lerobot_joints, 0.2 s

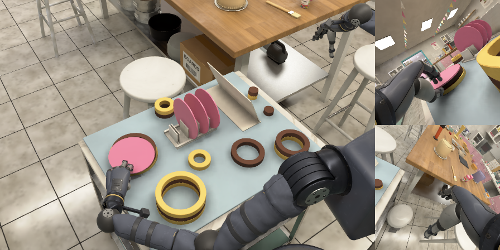R joints 85 43 -70 87 -119 79 -138, 660 -230 263, 0 0 -100, 100 0 0, 96, tips 15 -12 123, 21 106 124, 4 106 125, -13 107 122, -28 104 102. L joints -1 41 45 59 111 -74 -88, 450 611 59, 66 -26 -71, -66 26 -71, 16, tips 15 -31 124, 24 -62 125, 6 -62 125, -10 -40 65, -21 -39 59. Torso joints 684. Base. Camera -323 652 1128, 64 -21 -74, -31 -95 0
{"right_j1.pos": 85.1, "right_j2.pos": 42.6, "right_j3.pos": -69.7, "right_j4.pos": 87.1, "right_j5.pos": -119.5, "right_j6.pos": 79.1, "right_j7.pos": -138.1, "right_grip.pos": 100, "right_thumb_x.pos": 15.0, "right_thumb_y.pos": -12.0, "right_thumb_z.pos": 123.1, "right_index_x.pos": 21.1, "right_index_y.pos": 105.6, "right_index_z.pos": 124.2, "right_middle_x.pos": 4.0, "right_middle_y.pos": 106.3, "right_middle_z.pos": 125.3, "right_ring_x.pos": -12.5, "right_ring_y.pos": 106.7, "right_ring_z.pos": 121.6, "right_little_x.pos": -28.1, "right_little_y.pos": 104.4, "right_little_z.pos": 102.2, "left_j1.pos": -1.5, "left_j2.pos": 40.8, "left_j3.pos": 44.8, "left_j4.pos": 59.0, "left_j5.pos": 110.7, "left_j6.pos": -74.2, "left_j7.pos": -88.4, "left_grip.pos": 17, "left_thumb_x.pos": 14.8, "left_thumb_y.pos": -30.9, "left_thumb_z.pos": 123.8, "left_index_x.pos": 23.5, "left_index_y.pos": -62.0, "left_index_z.pos": 125.2, "left_middle_x.pos": 6.1, "left_middle_y.pos": -62.1, "left_middle_z.pos": 125.1, "left_ring_x.pos": -10.0, "left_ring_y.pos": -40.3, "left_ring_z.pos": 64.6, "left_little_x.pos": -21.3, "left_little_y.pos": -39.5, "left_little_z.pos": 59.0, "t1.pos": 684.5, "forward.pos": 0.0, "left.pos": 0.0, "turn_left.pos": 0.0}

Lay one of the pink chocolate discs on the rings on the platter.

{"right_j1.pos": 85.1, "right_j2.pos": 42.6, "right_j3.pos": -69.7, "right_j4.pos": 87.1, "right_j5.pos": -119.5, "right_j6.pos": 79.1, "right_j7.pos": -138.1, "right_grip.pos": 100, "right_thumb_x.pos": 14.9, "right_thumb_y.pos": -12.0, "right_thumb_z.pos": 123.1, "right_index_x.pos": 21.1, "right_index_y.pos": 105.6, "right_index_z.pos": 124.3, "right_middle_x.pos": 3.9, "right_middle_y.pos": 106.3, "right_middle_z.pos": 125.3, "right_ring_x.pos": -12.6, "right_ring_y.pos": 106.7, "right_ring_z.pos": 121.6, "right_little_x.pos": -28.2, "right_little_y.pos": 104.3, "right_little_z.pos": 102.2, "left_j1.pos": -0.7, "left_j2.pos": 41.0, "left_j3.pos": 44.0, "left_j4.pos": 59.7, "left_j5.pos": 110.2, "left_j6.pos": -73.5, "left_j7.pos": -87.3, "left_grip.pos": 16, "left_thumb_x.pos": 14.7, "left_thumb_y.pos": -31.8, "left_thumb_z.pos": 123.8, "left_index_x.pos": 23.3, "left_index_y.pos": -62.4, "left_index_z.pos": 124.9, "left_middle_x.pos": 6.6, "left_middle_y.pos": -62.5, "left_middle_z.pos": 125.1, "left_ring_x.pos": -10.0, "left_ring_y.pos": -40.3, "left_ring_z.pos": 66.0, "left_little_x.pos": -21.6, "left_little_y.pos": -39.7, "left_little_z.pos": 58.2, "t1.pos": 684.4, "forward.pos": 0.0, "left.pos": 0.1, "turn_left.pos": 0.0}
